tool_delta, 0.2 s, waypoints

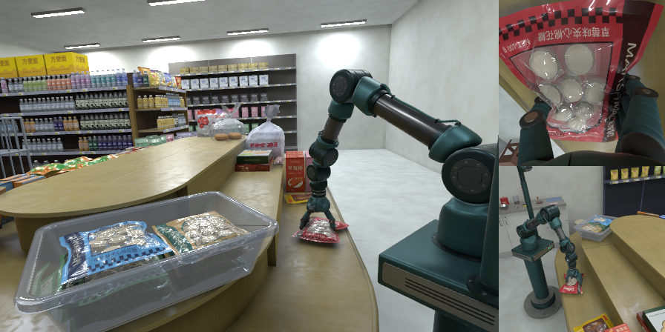R 273 513 1119, 1 100 -1, -88 1 48, 99, tips 0 -56 149, 35 62 149, 12 60 149, -12 62 149, -35 61 149. Camera 534, -1 20 98, 100 4 0

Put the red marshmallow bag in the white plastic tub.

R501501503498500499484t500505499i500498499m500499499r500499499l500498499
